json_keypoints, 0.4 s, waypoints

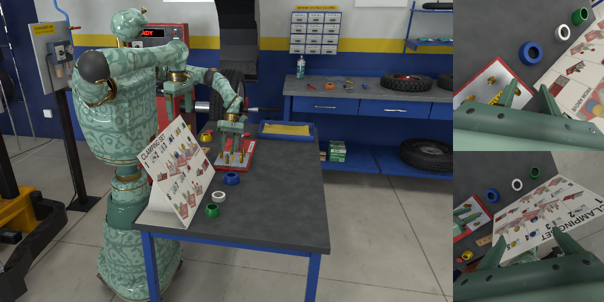R 379 -220 340, 0 0 -100, -26 -97 0, 95. L 506 4 111, 0 -43 -90, -78 -57 27, 45. Base. Camera 817 -1324 723, -21 88 -41, 97 23 -1
{"right": {"points": [379.8, -219.2, 459.5, 394.4, -164.1, 339.3, 364.5, -275.1, 339.8]}, "left": {"points": [506.9, 55.2, 219.9, 481.2, -14.6, 120.3, 531.5, 22.4, 102.5]}, "base": [0.0, 0.0, 0.000]}

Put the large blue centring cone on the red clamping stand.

{"right": {"points": [379.8, -219.3, 459.5, 394.4, -164.2, 339.3, 364.4, -275.2, 339.8]}, "left": {"points": [511.5, 47.3, 225.0, 493.6, -32.3, 130.7, 530.5, 18.7, 105.1]}}
